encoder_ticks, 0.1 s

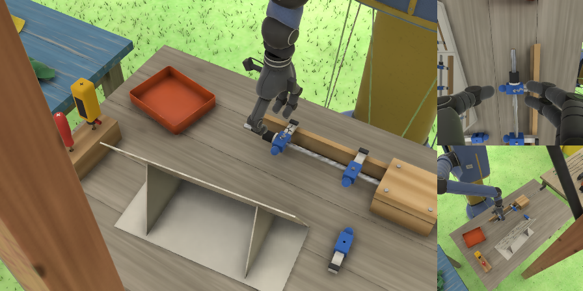R joints 116 19 -121 109 -61 14 -5, 722 -22 127, 4 0 -100, -100 -3 -4, 56, tips 0 -40 164, 15 39 166, -15 39 166. Torso joints 679. Camera 1431 461 1043, -47 -44 -76, -65 76 -4
3373,2265,667,3284,1353,2209,1993,56,0,-40,164,15,39,166,-15,39,166,679

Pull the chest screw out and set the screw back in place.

3364,2234,672,3272,1357,2238,1946,57,0,-41,165,15,39,166,-15,39,166,680
